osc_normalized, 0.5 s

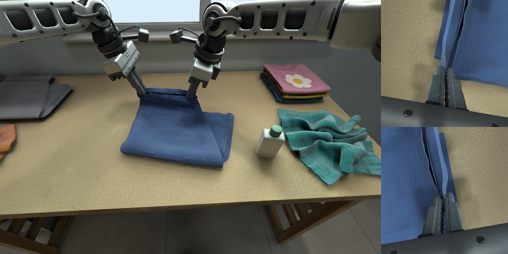R 554 -1 102, 12 30 -95, 99 -14 8, 5. L 575 151 101, 3 -32 -95, -99 15 -8, 4. Base. Head 0 46. Camera 121 0 404, 69 0 -72, 0 -100 0

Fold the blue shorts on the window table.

[0.157, -0.021, -0.264, -0.006, -0.039, 0.006, 1.00, 0.155, -0.024, -0.264, 0.003, -0.038, 0.008, 1.00, 0.000, 0.000, 0.000, 0.000, 0.000]
